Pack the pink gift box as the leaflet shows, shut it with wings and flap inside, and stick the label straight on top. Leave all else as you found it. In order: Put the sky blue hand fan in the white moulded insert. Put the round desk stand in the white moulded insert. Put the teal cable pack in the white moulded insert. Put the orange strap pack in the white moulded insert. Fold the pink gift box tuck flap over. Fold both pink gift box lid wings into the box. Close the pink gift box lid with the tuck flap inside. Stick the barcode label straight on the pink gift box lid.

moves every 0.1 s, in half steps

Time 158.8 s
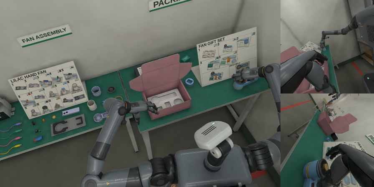C555 R633787468489589544401484507080t517498624i528595625m506595625r487540567e660769364 L482754387529595491413522455096t517513622i529394623m506393625r482393621e420744304

R500540500
R500532500
R502518499
hold
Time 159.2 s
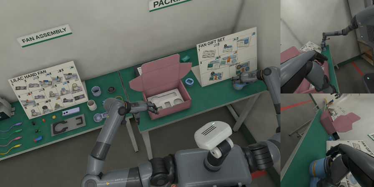C555 R633793468489589544401484507080t517498624i528595625m506595625r487540567e660772363 L482754387529595491413522455096t517513622i529394623m506393625r482393621e420744304

R500500500
Rt500503500i500497500m500497500
Rt500505500i500495500m500495500
Rt500505500m500495500
Rt500505500i500495500m500495500
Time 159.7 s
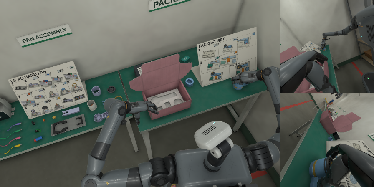C555 R633793468489589544401484507071t517503624i528591625m506590625r487540567e660772363 L482754387529595491413522455096t517513622i529394623m506393625r482393621e420744304

Rt500505500i500495500m500495500
Ri500495500m500495500
Rt500504500i500495500m500495500
Rt500504500i500495500m500495500
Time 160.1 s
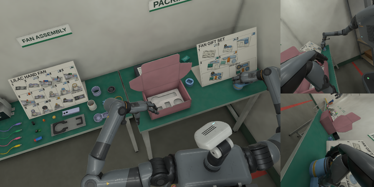C555 R633793468489589544401484507061t517508624i527585625m506584625r487540567e660772363 L482754387529595491413522455096t517513622i529394623m506393625r482393621e420744304

Rt500504500i500495500m500495500
Rt500504500i500495500m500501500
Rt500499500i500499500m500501500
Rt500510500i500496500m500494499r500500499
Rt501522498i499490499m500488498r500500497
Rt502530495i499485498m500485497
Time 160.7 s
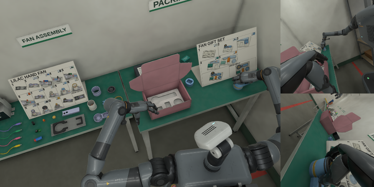C555 R633793468489589544401484507054t517511624i527580625m506582625r487541565e660772363 L482754387529595491413522455096t517513622i529394623m506393625r482393621e420744304

Rr500500497
Rt502530494i499484498m500484496r500500497
Rr500500497
Rr500500497
hold
R500494500r500501497
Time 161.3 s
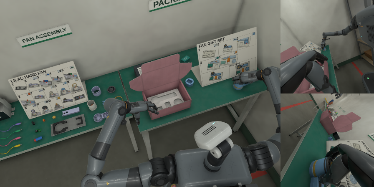C555 R633793468489589544401485507053t517512624i527580625m506582625r487541560e660772363 L482754387529595491413522455096t517513622i529394623m506393625r482393621e420744304

R500466500
R500434500e509468509
R500406500t503530494r500501499
R496398498
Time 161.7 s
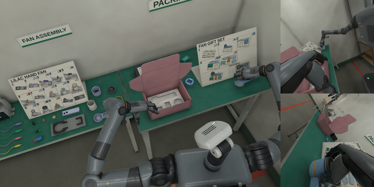C555 R633781468489589544401484507053t517512624i527580625m506582625r487542557e661766364 L482754387529595491413522455096t517513622i529394623m506393625r482393621e420744304

R479400498
R457414494
R428444487500502500500
R405476484500504500500
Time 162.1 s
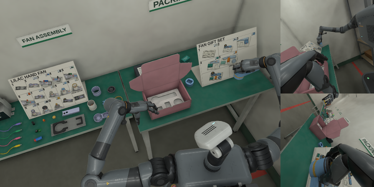C555 R624763467489589544402484507053t517512624i527580625m506582625r486542557e661761368 L482754387529595491413522455096t517513622i529394623m506393625r482393621e420744304

R394494482
R391498481500502500500
R391498481
R393498480500502500500e489504512
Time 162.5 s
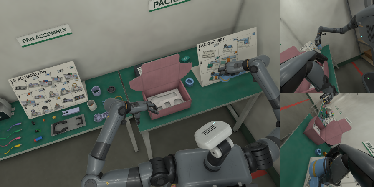C555 R601762462490589544402485509053t517512624i527580625m506582625r486542557e658763369 L482754387529595491413522455096t517513622i529394623m506393625r482393621e420744304

R393498480503504500500
R393498480
R391498481500502500500
R392498483500502500500
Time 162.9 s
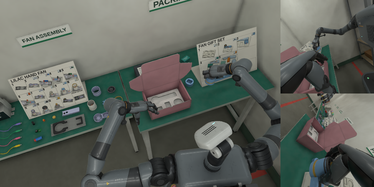C555 R577762458492589544402485512053t517512624i527580625m506582625r486542557e653764375 L482754387529595491413522455096t517513622i529394623m506393625r482393621e420744304

R391498481501502502500
R393498480501502502500
R393498480
R393498480502502499500
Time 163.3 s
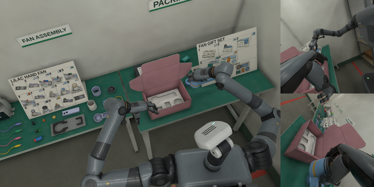C555 R553762454492589544402484513053t517512624i527580625m506582625r486542557e643765384 L482754387529595491413522455096t517513622i529394623m506393625r482393621e420744304

R393498480
R391498481501502502500
R394498482501504502500
R393498480
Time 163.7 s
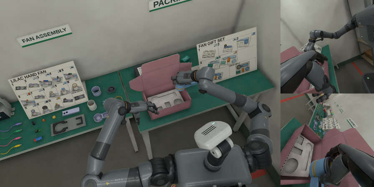C555 R530762450493589544402485516053t517512624i527580625m506582625r486542557e628764393 L482754387529595491413522455096t517513622i529394623m506393625r482393621e420744304

R393498480501502502500
R393498480501502502500
R396500480502502499500
R400500483502502499500
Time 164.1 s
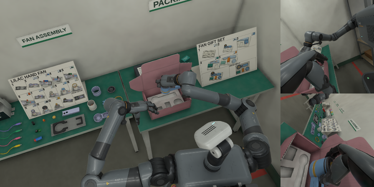C555 R506762446494589544403485517053t517512624i527580625m506582625r486542557e610761398 L481754387529595491413522455096t517513622i529394623m506393625r482393621e420744304

R419498486501502502500
R447498491501502502500
R475500496
hold
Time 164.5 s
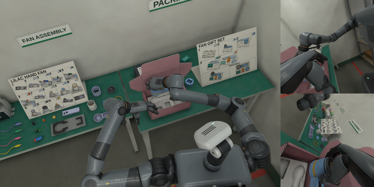C555 R493762443494589545403484519053t517512624i527580625m506582625r486542557e599759399 L481754387529595491413522455096t517513622i529394623m506393625r482393621e420744304

L503500500
hold
R500498500 L499500498
hold
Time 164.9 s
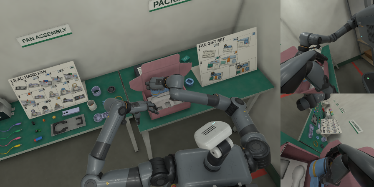C555 R493762444494589545403484518053t517512624i527580625m506582625r486542557e599759399 L482755387529595491413522455096t517513622i529394623m506393625r482393621e420744304

R498502501
R497530510499498498500
R495562518499496498500
R498580514499496498500
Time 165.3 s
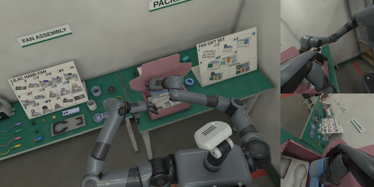C555 R493769446494589544403485517053t517512624i527580625m506582625r486542557e599762398 L481755387529595491413522455096t517513622i529394623m506393625r482393621e420745304

R499584506
R500570500
R500550497
R500526497
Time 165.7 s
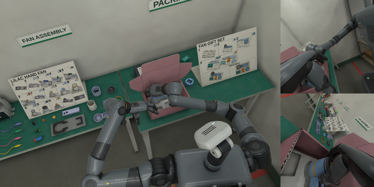C555 R492784446494590544402485516053t517512624i527580625m506582625r486542557e601769396 L481755387529595491413522455096t517513622i529394623m506393625r482393621e420745304

hold
R500498500
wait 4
R503498500
hold
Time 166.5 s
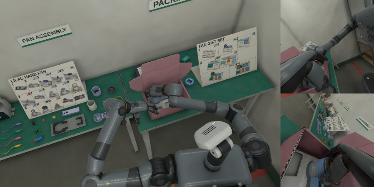C555 R493786446494590544402485516053t517512624i527580625m506582625r486542557e601770396 L481755387529595491413522455096t517513622i529394623m506393625r482393621e420745304

hold
hold
R500500500
R500504500498500501500
R502508499
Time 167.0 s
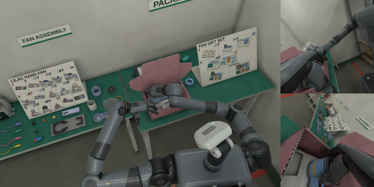C555 R493786447493590543403485516053t517512624i527580625m506582625r486542557e601770396 L481755387529595491413522455096t517513622i529394623m506393625r482393621e420745304

R502510499497498500500
R500510500
R500510500500500500500
R500510500
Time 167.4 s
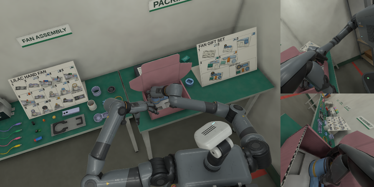C555 R493789447493590542402485516053t517512624i527580625m506582625r486542557e601771395 L481755387529595491413522455096t517513622i529394623m506393625r482393621e420745304

R502510499
R502510499
R500510500
R499506498
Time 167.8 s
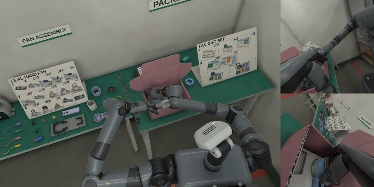C555 R493791447493590542402485516053t517512624i527580625m506582625r486542557e601772395 L481755387529595491413522455096t517513622i529394623m506393625r482393621e420745304

R499502498
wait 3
Rt501515498i500492499m500492499
Rt499500500i500499500m500499500
Rt500499500i500501500m500501500
Rt500499500i500502500m500502500
Rt500499500i500503500m500502500
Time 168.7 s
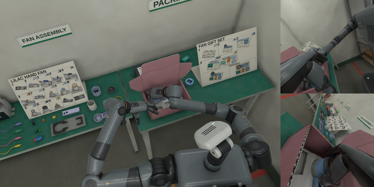C555 R493791447493590543402485516058t517508624i527582625m506584625r486542557e601772394 L481755387529595491413522455096t517513622i529394623m506393625r482393621e420745304

Rt500499500i500503500m500503500
Rt500493500i501508500m500508500r500499503
Rt500494500m500506500r500499505
Rr500499505
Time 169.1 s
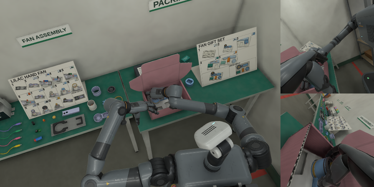C555 R493791447493590543402485516070t517503624i527589625m506590625r487541561e601772395 L481755387529595491413522455096t517513622i529394623m506393625r482393621e420745304

Rt500499500i500502500r500499505
Rr500499505
hold
Rt500501500
hold
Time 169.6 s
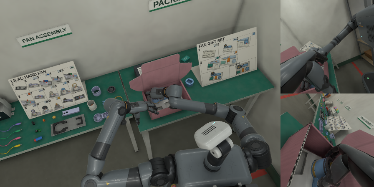C555 R493791447493590543402485516072t517502624i528590625m506590625r487540566e601772395 L481755387529595491413522455096t517513622i529394623m506393625r482393621e420745304

R502486499
R500462500
R501442502
R501434502
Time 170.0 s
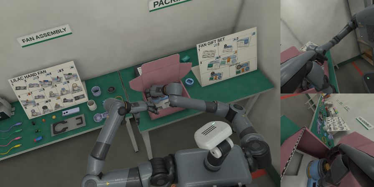C555 R493784447493590543402485516071t517503624i528590625m506590625r487540566e601769396 L481755387529595491413522455096t517513622i529394623m506393625r482393621e420745304

R506424501498502501500
R513408501497506500500
R531418503494514502500t500499500m500501500
R558446506490526502500
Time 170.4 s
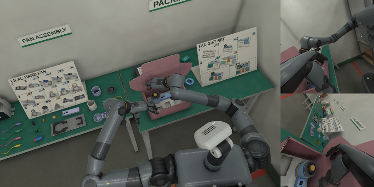C555 R496767447494591541404485521071t517503624i528590625m506591625r487540566e601761399 L481755387529595491413522455096t517513622i529394623m506393625r482393621e420745304

R577476509487532502500e544494501
R583494510485536503500
R582506508485536503500
R581510507485536503500
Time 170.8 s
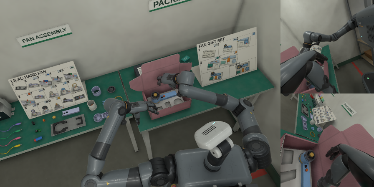C555 R514764448501595532413486546072t517502624i528590625m506591625r487540566e611762398 L481755387529595491413522455096t517513622i529394623m506393625r482393621e420745304

R583508507485536503500
R585508509485536503500
R585508509486536505500
R583508507487536506500
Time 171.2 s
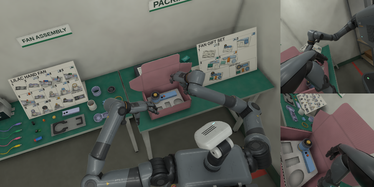C555 R532766450504598520429489569072t517502624i528590625m506591625r487540566e621766395 L481755387529595491413522455096t517513622i529394623m506393625r482393621e420745304

R583508507489536508500
R583508507490534510500
R582510508490534510500
R577512509489536508500
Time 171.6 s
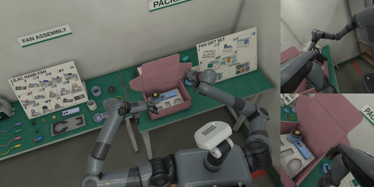C555 R550768451501599511451490586072t517502624i528590625m506591625r487540566e630771389 L481755387529595491413522455096t517513622i529394623m506393625r482393621e420745304

R567522512489536508500
R550536516491534509500
R535552522492534510500
R518566526494534512500
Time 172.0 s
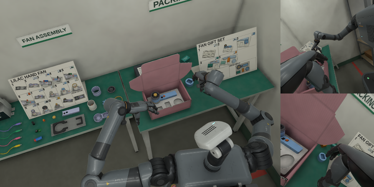C555 R562775454495600505476494597072t517502624i528590625m506591625r487540566e635775384 L481755387529595491413522455096t517513622i529394623m506393625r482393621e420745304

R507564524495530511500
R503550518496524508500
R500530510498514504500
R500512503
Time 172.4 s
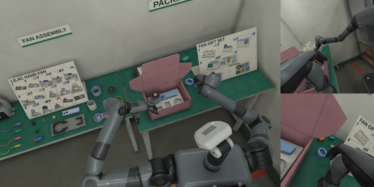C555 R562786459489599502494497600072t517502624i528590625m506591625r487540566e633781382 L481755387529595491413522455096t517513622i529394623m506393625r482393621e420745304

R500502500500502500500
R500500500
hold
hold
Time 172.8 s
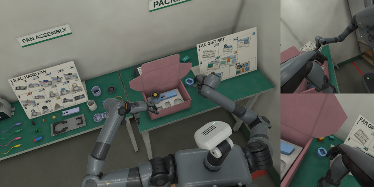C555 R562787459489599502495497600072t517502624i528590625m506591625r487540566e633781382 L481755387529595491413522455096t517513622i529394623m506393625r482393621e420745304

R495512523500494500500
R489524544502488499500e491490511
R486528554502486499500e486488515
R486524556501490502500e478490518
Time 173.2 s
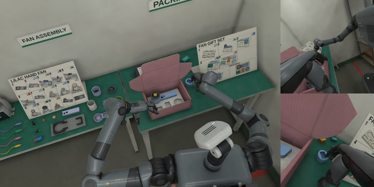C555 R560792468490599502487497599072t517502624i528590625m506591625r487540566e631779384 L481755387529595491413522455096t517513622i529394623m506393625r482393621e420744304

R482518554501494502500
R481512553
R477512548
R478516538
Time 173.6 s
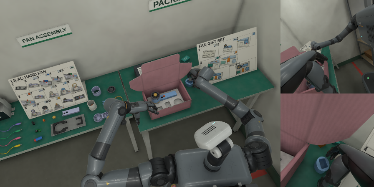C555 R556795479489599502485497599072t517502624i528590625m506591625r487540566e624776389 L481755387529595491413522455096t517513622i529394623m506393625r482393621e420745304

R480524524
R482526510
R491516501
R497506500
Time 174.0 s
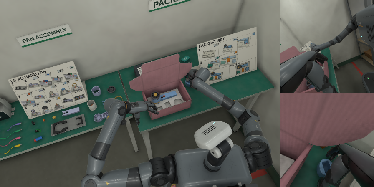C555 R553799481489599502485496599072t517502624i528590625m506591625r487540566e620777390 L481755387529595491413522455096t517513622i529394623m506393625r482393621e420745304

hold
Rt500501500i500498500m500497500
Rt500504500i500496500m500495500
Rm500495500
Rt500503500i500496500m500495500
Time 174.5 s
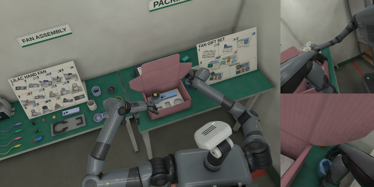C555 R553799481489599502485496599066t517505624i527587625m506587625r487540566e620777390 L481755387529595491413522455096t517513622i529394623m506393625r482393621e420745304

Rt500503500i500496500m500495500
Rt500503500i500496500m500495500
Rt500504500i500496500m500495500
Ri500495500m500495500
